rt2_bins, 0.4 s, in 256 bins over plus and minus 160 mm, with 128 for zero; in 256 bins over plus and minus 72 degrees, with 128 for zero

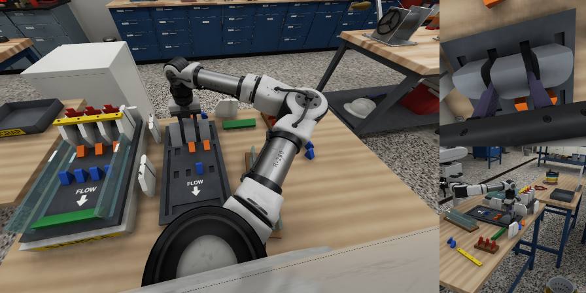R 715 31 78, 0 1 -100, 0 -100 -1, 44. Base. Head -10 52. Camera 244 -14 508, 61 -11 -78, -18 -98 0

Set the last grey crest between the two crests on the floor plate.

0 128 128 121 128 128 128 177 128 128 128 128 128
